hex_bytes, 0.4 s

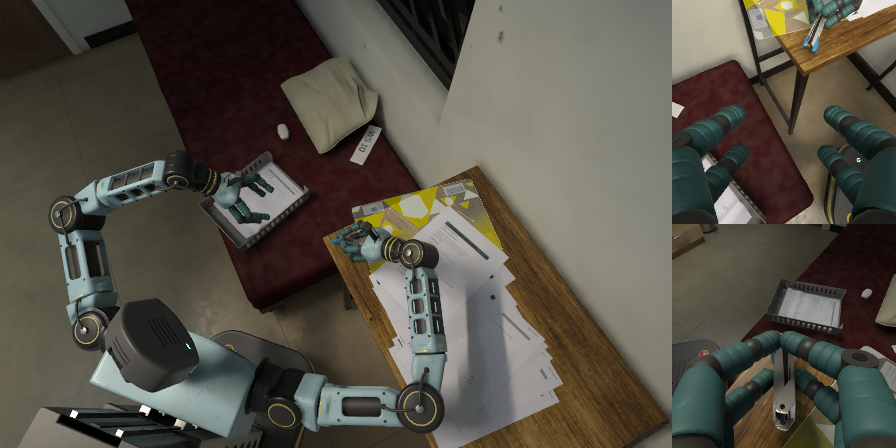R -11 1003 412, -72 55 43, 51 0 86, 0, tips 19 -9 128, 19 4 127, -19 14 130, -19 -14 130. L -224 949 486, 71 71 -4, -6 0 -100, 60, tips 19 38 131, 19 -38 131, -19 -38 131, -19 37 131. Camera 1814, -4 91 41, 100 4 0

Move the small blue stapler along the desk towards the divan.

7DA7FF832800800800E8580079C82580089983D80089B837800761839800800800800800800753800800800800800800800800800800800800
